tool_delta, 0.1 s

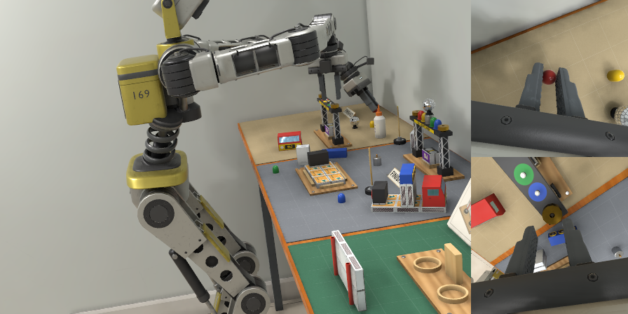R 234 382 1772, 1 100 2, 95 0 -33, 32. L 413 498 2040, 49 82 -29, -51 0 -86, 17. Base. Camera 542, -4 29 96, 99 14 0

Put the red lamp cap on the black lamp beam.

R463484500501509485508 L509525461490500515497 B500500500
